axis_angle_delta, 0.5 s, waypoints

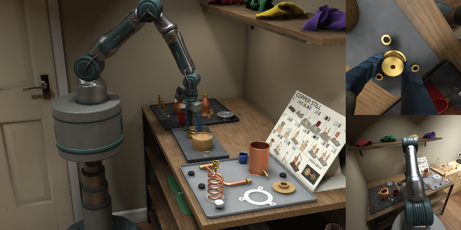R 487 -178 51, -2 7 -100, -45 89 7, 47. Base. Camera -51 -1941 825, 23 90 -36, 97 -25 -2

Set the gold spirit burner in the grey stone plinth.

position: 0.0 0.1 -0.1; rotation: -0.92 0.38 -0.03 0.6; gripper: 5.7
